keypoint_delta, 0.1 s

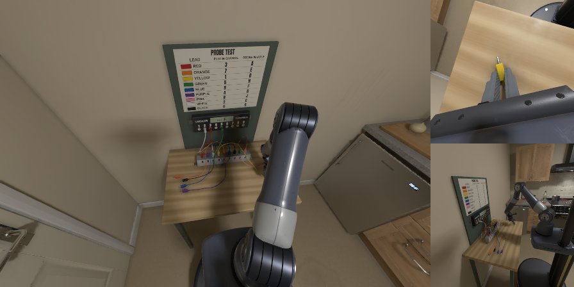R 339 734 417, 31 90 -32, -72 0 -69, 12. Base. Head -8 45. Camera 1609, 0 71 71, 100 0 0

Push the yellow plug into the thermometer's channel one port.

R497485499491501496509501512 E500500
